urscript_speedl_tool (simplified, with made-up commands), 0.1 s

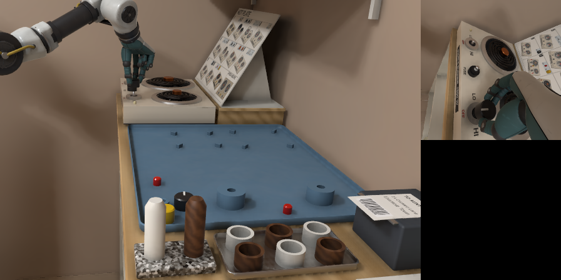R -207 249 1260, 0 100 0, 32 0 95, 29, tips 16 24 124, 24 68 125, 7 67 126, -11 42 56, -22 42 51. Base. Camera 369, 2 32 95, 100 -6 0

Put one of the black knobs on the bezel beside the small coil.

speedl(in_tool([-0.009, -0.006, 0.004, 0.00, 0.00, 0.00]), a=5)
rq_move(217)
set_thumb([0.000, 0.000, 0.000])
set_index([0.000, 0.000, 0.000])
set_middle([0.000, 0.000, 0.000])
set_ring([0.000, 0.000, 0.000])
set_little([0.000, 0.000, 0.000])
set_base([0.000, 0.000, 0.00])
